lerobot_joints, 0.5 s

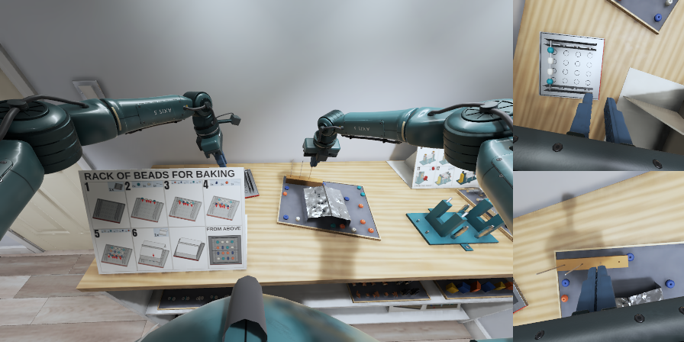R joints 97 26 -124 58 -79 53 37, 660 -246 129, 31 -3 -95, -8 -100 0, 0. L joints 96 16 -109 56 -66 71 -50, 602 89 183, 2 -21 -98, -100 -8 0, 18. Torso joints 485. Base. Camera 114 -3 571, 76 -3 -65, -4 -100 0
{"right_j1.pos": 96.8, "right_j2.pos": 25.6, "right_j3.pos": -123.8, "right_j4.pos": 58.2, "right_j5.pos": -79.0, "right_j6.pos": 53.0, "right_j7.pos": 36.9, "right_grip.pos": 0, "left_j1.pos": 96.5, "left_j2.pos": 16.0, "left_j3.pos": -109.2, "left_j4.pos": 56.0, "left_j5.pos": -65.7, "left_j6.pos": 71.3, "left_j7.pos": -50.5, "left_grip.pos": 16, "t1.pos": 485.0, "forward.pos": 0.0, "left.pos": 0.0, "turn_left.pos": 0.0}

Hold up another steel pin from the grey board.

{"right_j1.pos": 98.5, "right_j2.pos": 26.8, "right_j3.pos": -123.9, "right_j4.pos": 60.7, "right_j5.pos": -79.6, "right_j6.pos": 53.2, "right_j7.pos": 38.1, "right_grip.pos": 0, "left_j1.pos": 96.5, "left_j2.pos": 16.0, "left_j3.pos": -109.2, "left_j4.pos": 56.0, "left_j5.pos": -65.7, "left_j6.pos": 71.3, "left_j7.pos": -50.5, "left_grip.pos": 16, "t1.pos": 485.0, "forward.pos": 0.0, "left.pos": 0.0, "turn_left.pos": 0.0}
